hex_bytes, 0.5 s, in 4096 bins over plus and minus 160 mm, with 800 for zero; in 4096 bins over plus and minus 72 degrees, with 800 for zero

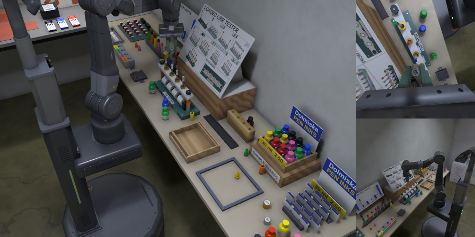R -35 812 1439, 0 100 0, -99 0 -12, 21. Base. Camera 1088, 0 65 76, 100 1 0

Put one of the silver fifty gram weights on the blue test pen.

80F7FA9DC7F27FF7F1DEB800800800
